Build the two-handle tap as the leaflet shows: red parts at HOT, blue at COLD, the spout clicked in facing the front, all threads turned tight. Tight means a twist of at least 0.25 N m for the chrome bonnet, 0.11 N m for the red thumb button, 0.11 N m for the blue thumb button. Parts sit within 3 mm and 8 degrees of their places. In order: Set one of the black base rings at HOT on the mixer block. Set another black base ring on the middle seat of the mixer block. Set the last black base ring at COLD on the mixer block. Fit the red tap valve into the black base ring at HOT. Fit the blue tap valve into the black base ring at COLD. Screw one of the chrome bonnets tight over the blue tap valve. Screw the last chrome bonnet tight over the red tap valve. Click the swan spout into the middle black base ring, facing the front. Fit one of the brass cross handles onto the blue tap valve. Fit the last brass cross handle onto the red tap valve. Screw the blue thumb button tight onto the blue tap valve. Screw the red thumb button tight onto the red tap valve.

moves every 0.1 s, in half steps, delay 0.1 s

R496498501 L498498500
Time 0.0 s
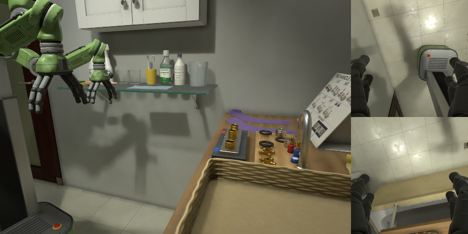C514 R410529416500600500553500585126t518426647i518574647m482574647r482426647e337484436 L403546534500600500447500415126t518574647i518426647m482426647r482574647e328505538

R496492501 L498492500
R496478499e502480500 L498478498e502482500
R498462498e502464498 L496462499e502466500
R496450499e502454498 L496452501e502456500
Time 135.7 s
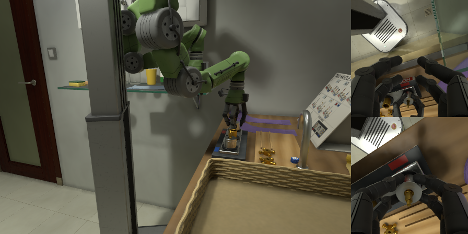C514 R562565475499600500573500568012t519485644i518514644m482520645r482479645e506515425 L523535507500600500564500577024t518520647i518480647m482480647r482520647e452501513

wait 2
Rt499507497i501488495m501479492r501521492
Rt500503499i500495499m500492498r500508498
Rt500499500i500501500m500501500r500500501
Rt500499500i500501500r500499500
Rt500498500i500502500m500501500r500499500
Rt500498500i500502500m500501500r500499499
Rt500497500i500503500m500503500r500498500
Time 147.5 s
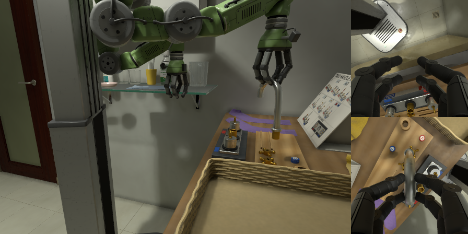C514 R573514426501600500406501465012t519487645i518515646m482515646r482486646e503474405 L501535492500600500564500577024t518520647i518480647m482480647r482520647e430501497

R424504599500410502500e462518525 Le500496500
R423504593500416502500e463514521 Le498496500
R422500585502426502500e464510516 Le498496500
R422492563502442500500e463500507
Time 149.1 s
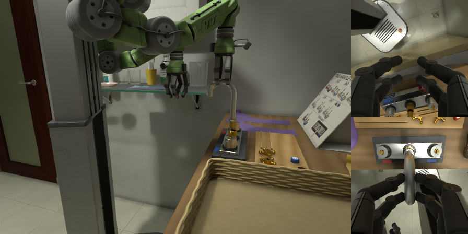C514 R544517454500600500468500405012t519487645i518515646m482515646r482486646e487482410 L501535492500600500564500577024t518520647i518480647m482480647r482520647e429500497

R500510498
R500508498
R498510498
R498510498t499528483
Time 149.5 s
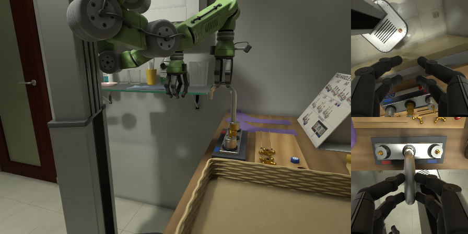C514 R544520454500600500468500405012t519487645i518515646m482515646r482486646e487484410 L501535492500600500564500577024t518520647i518480647m482480647r482520647e429500497

R498510498
R500508500
R498510500
R498510500
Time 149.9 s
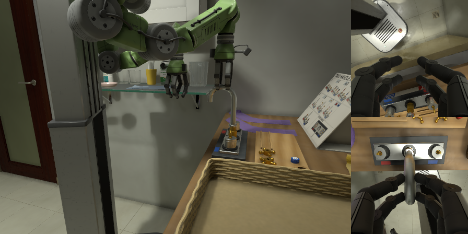C514 R544522454500600500468500405012t518487645i518515646m482515646r482486646e487486410 L501535492500600500564500577024t518520647i518480647m482480647r482520647e429500497

R498510498
R498510498
R498510498e495502497
R498510498e495502497
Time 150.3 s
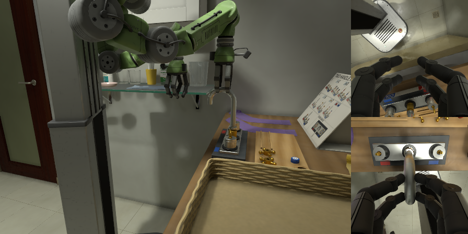C514 R544525454500600500468500405012t518487645i518515646m482515646r482486646e487488410 L501535492500600500564500577024t518520647i518480647m482480647r482520647e429500497

R498506498e498502498
Re498502498
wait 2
R500502500
R500506500
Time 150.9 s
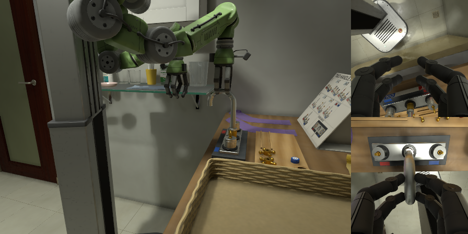C514 R544526454500600500468500405012t518487645i518515646m482515646r482486646e486488410 L501535492500600500564500577024t518520647i518480647m482480647r482520647e429500497

R500512498e498502498
R500516498e495502497
R499520496e495504497
R499524496
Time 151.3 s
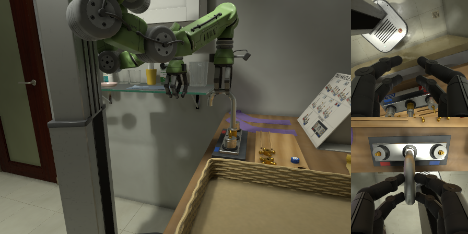C514 R544526454500600500468501405012t518487645i518515645m482515646r482486646e486488410 L501535492500600500564500577024t518520647i518480647m482480647r482520647e429499497

R501528496
R503532495
R503536493498500502500
R504502499500500500500t500529483i500458473m500458473r500542472
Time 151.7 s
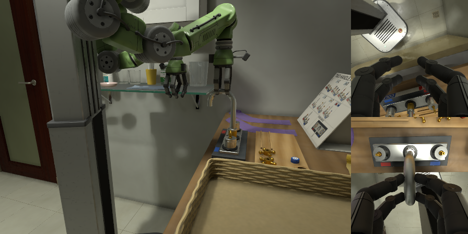C514 R545527454502600501468501405012t518487645i518515645m482515645r482487645e486488410 L500535491500600500564500577024t518520647i518480647m482480647r482520647e429499497

hold
hold
hold
hold
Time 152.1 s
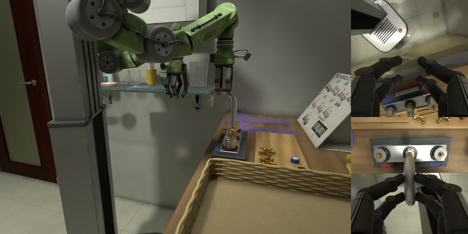C514 R545526454502600501468501405012t518487645i518515645m482515645r482486645e486488409 L501535491500600500564500577024t518520647i518480647m482480647r482520647e429500497

hold
R500498502498500500500
R500492502
R500492502498500500500
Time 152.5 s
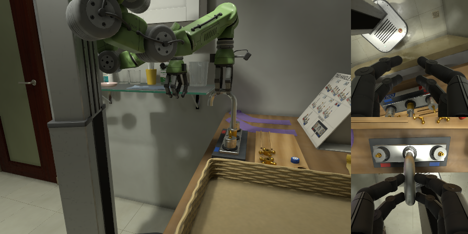C514 R545526454501600500468500405012t518487645i518515645m482515645r482486645e486487410 L501535491500600500564500577024t518520647i518480647m482480647r482520647e429499497

hold
Ri500458472m500457471r500542471
hold
R498498500500500500500
hold
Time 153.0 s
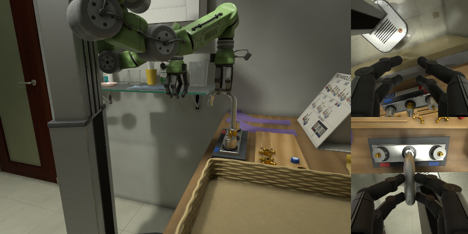C514 R545526454500600499468499405012t518487645i518515645m482515645r482486645e486487410 L501535491500600500564500577024t518520647i518480647m482480647r482520647e429499497

hold
hold
L498498500
hold
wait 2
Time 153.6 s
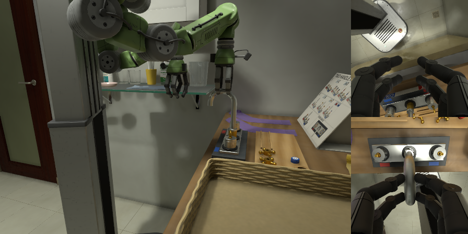C514 R545526454500600499468499405012t518487645i518515645m482515645r482486646e486486410 L501535492500600500564500577024t518520647i518480647m482480647r482520647e429499497

Rt500527484i500460473m500459473r500541473
Rt500514494i500478490m500478490r500522490
Rt500499500i500499500m500499500r500501500
R498500500i500501500m500501500r500499500
Rt500499500i500501500m500501500r500499500
Rt500498500i500501500m500501500r500499500
Rt500497500i500502500m500502500r500498500
R498500498t500490501i500509500m500508500r500489500
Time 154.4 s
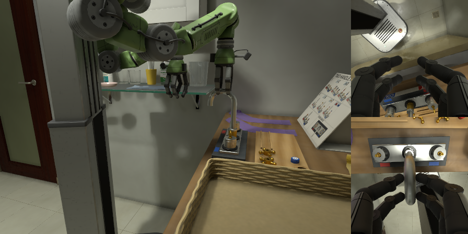C514 R545526454500600499468499405018t518484645i518518646m482519646r482484646e486486410 L501535492500600500564500577024t518520647i518480647m482480647r482520647e429499497

Ri500510500m500508500r500490500
Ri500507500
Rt500497500
hold
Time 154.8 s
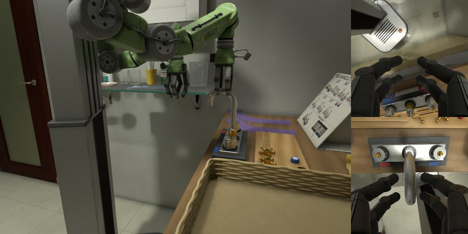C514 R545526454500600499468499405036t518475646i518527646m482526646r482474646e486487410 L501535492500600500564500577024t518520647i518480647m482480647r482520647e429499497

hold
R500484500
R500462500500500498500
R504448499
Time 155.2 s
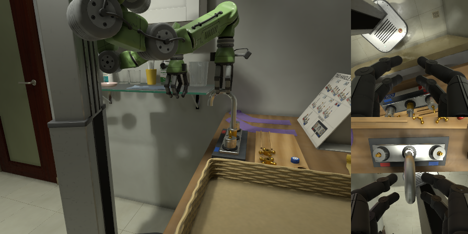C514 R545524454501600499468499405038t518473646i518527646m482527646r482474646e487486410 L501535492500600500564500577024t518520647i518480647m482480647r482520647e429499497

R511448496
R528468489500498500500
R547498481
R562526463500496500500
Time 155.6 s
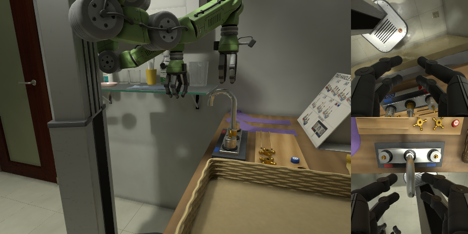C514 R549516453501600499469500405038t518473646i518527646m482527646r482474646e489479411 L501535492500600500564500577024t518520647i518480647m482480647r482520647e429499497

R568538439502494500500e533526492
R560552424502492500500
R546568417500492500500
R532580417500492500500
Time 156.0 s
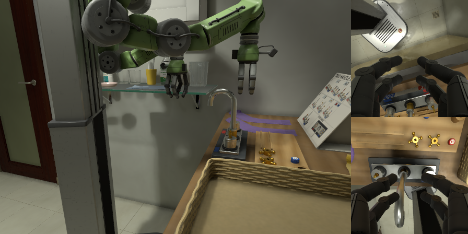C514 R563525440500600500473500404038t518473646i518527646m482527646r482473646e496483410 L501535492500600500564500577024t518520647i518480647m482480647r482520647e429500497

R521588421500492500500
R515594424500492498500
R514596429500492498500
R511596435500494498500
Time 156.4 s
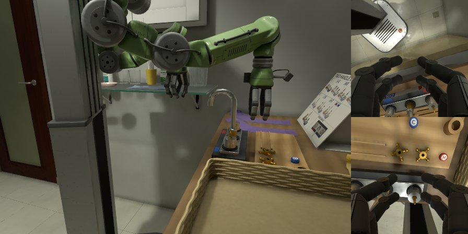C514 R568542426499600500478500402038t518473646i518527646m482527646r482473646e496492404 L501535492500600500564500577024t518520647i518480647m482480647r482520647e429500497

R507590446500496498500
R504576465
R501558484500498498500
R499536494
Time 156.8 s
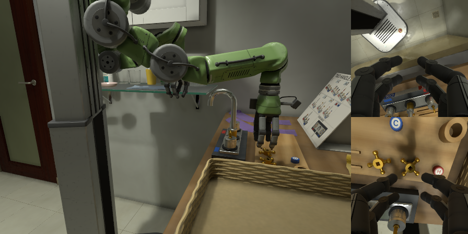C514 R570563414499600500482500402038t518473646i518527646m482527646r482473646e495500401 L501535491500600500564500577024t518520647i518480647m482480647r482520647e429500497

hold
hold
hold
hold
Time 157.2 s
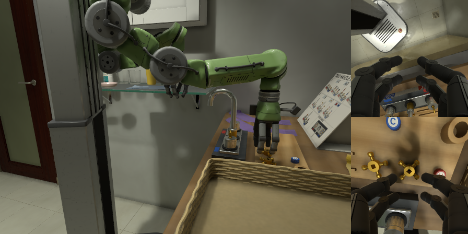C514 R570566414500600500482500402038t518473646i518527646m482527646r482473646e495501401 L501535492500600500564500577024t518520647i518480647m482480647r482520647e429500497

hold
R500496500
hold
hold
R498502500e500512500
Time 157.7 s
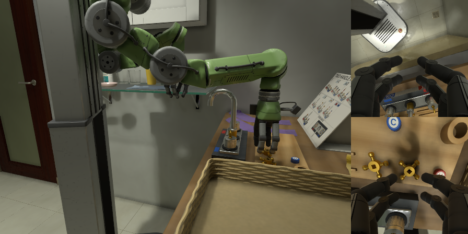C514 R571565414500600500482500402038t518473646i518527646m482527646r482473646e495501401 L501535492500600500564500577024t518520647i518480647m482480647r482520647e429500497

R496514501
R496526501
R496534501
R496542499
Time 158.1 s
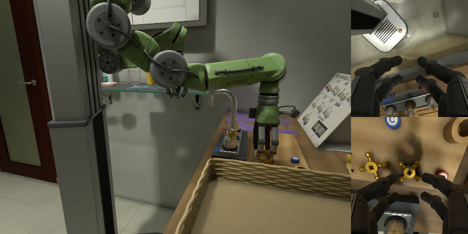C514 R570569414500600500482500402038t518473646i518527646m482527646r482473646e494503401 L501535492500600500564500577024t518520647i518480647m482480647r482520647e429500497

R498538498500498500500
R498526500
R498512500
hold
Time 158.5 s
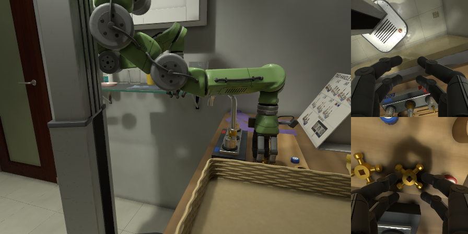C514 R570576414500600500483500401038t518473646i518527646m482527646r482473646e495505401 L501535492500600500564500577024t518520647i518480647m482480647r482520647e429500497

hold
hold
R500498498t500505500i500495500m500495500r500505500
Rt500510500i500489500m500489500r500511500
R500498500t500511500i500489500m500489500r500511500
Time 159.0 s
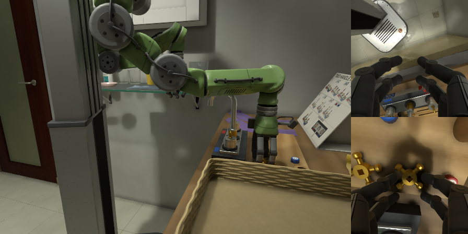C514 R570577414500600500483500401036t518474646i518526646m482526646r482474646e495505401 L501535492500600500564500577024t518520647i518480647m482480647r482520647e429500497

R500498500t500504500i500495500m500496500r500504500
Rt500503499i500494498m500495498r500505498
Rt500508496i500487494m500489495r500511495
Rt500512495i500481492m500483493r500517493
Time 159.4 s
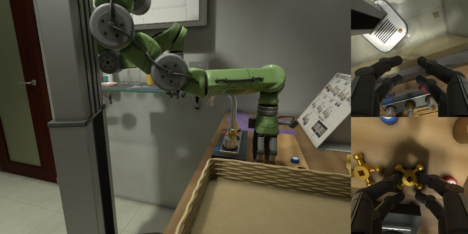C514 R570576414500600500483500401021t518482647i518519647m482517646r482483646e495505401 L501535492500600500564500577024t518520647i518480647m482480647r482520647e429500497

Rt500512495i500483493r500513494
Rt500514495i500482493m500491497r500509497
R498496500t500512496i500485495m500495499r500505499
R498480500t500509497i500488496m500498500r500502500
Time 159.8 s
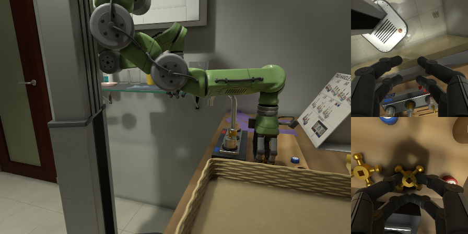C514 R570577414500600500483500401017t518484646i518517645m482506642r482494642e495505401 L501535492500600500564500577024t518520647i518480647m482480647r482520647e429500497

R494460501500504500500
R481440507500514500500
R466424516500528500500i500486495m500497498r500504498
R448416526500550500500t500511496i500484494m500495497r500505497
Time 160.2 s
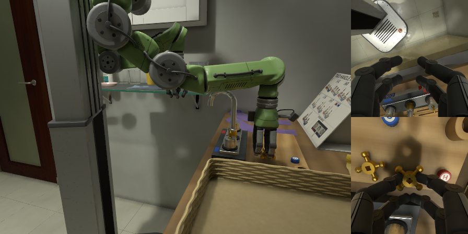C514 R569569414500600500479500402017t518484646i518517646m482507643r482494643e493504401 L501535492500600500564500577024t518520647i518480647m482480647r482520647e429500497

R433414534500570500500t500512495i500482493m500493496r500507496
R425422544500584502500t500513495m500492496r500508496
R426436550500586502500i500482493
R436458550500572502500
